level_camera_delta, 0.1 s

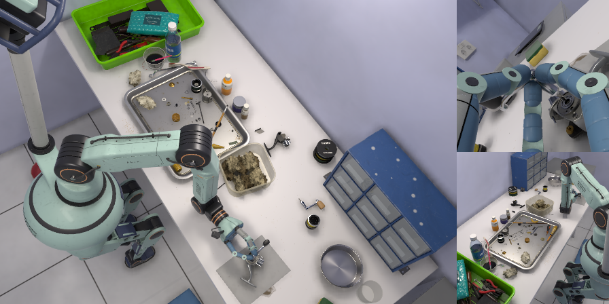R 188 1431 344, 66 -6 -75, -13 97 -19, 6, tips 0 -11 145, 10 5 146, -9 5 145. Camera 1513, 7 89 45, 100 -7 0

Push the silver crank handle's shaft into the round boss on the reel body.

R501507500500500500494t502512493i482489487m513494492
